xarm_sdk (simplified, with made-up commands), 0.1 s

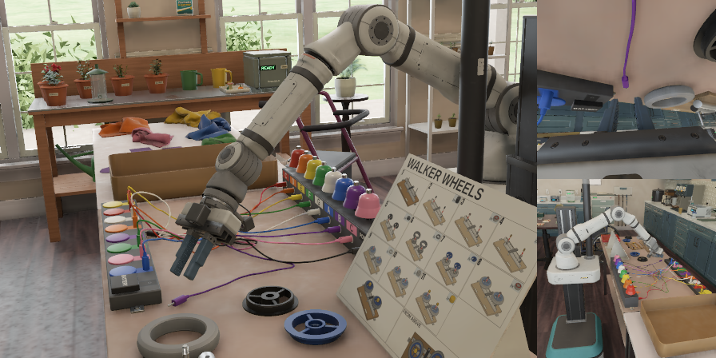R -170 755 858, -44 56 -70, -79 -62 0, 24. Base. Camera -1252 827 1302, 95 -20 -26, -22 -97 -4
arm.set_servo_cartesian([-170.1, 755.2, 857.9, 180.0, 45.3, -52.0])
arm.set_gripper_position(189)
base.move(0.0, 0.0, 0.0)

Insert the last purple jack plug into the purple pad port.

arm.set_servo_cartesian([-175.9, 761.6, 824.3, 179.9, 45.2, -51.3])
base.move(-0.1, 0.0, 0.0)
